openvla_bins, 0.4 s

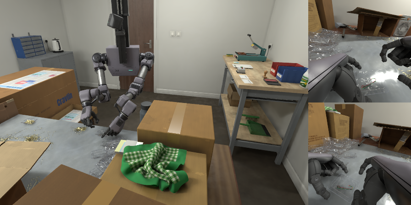R -382 153 1150, 46 85 28, -19 40 -90, 26, tips 15 18 109, 23 75 110, 5 44 74, -11 40 66, -27 38 60. L -306 195 1147, -62 61 49, 17 -51 85, 54, tips 15 1 124, 25 -94 126, 5 -44 74, -11 -40 66, -27 -37 59. Base. Camera 697, 0 -90 -43

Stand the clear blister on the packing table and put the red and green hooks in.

109 99 134 128 128 128 71 128 128 128 128 128 128 128 128 128 128 128 128 128 128 128 139 94 117 128 128 128 144 128 128 128 128 129 128 128 128 128 128 128 128 128 128 128 128 128 128
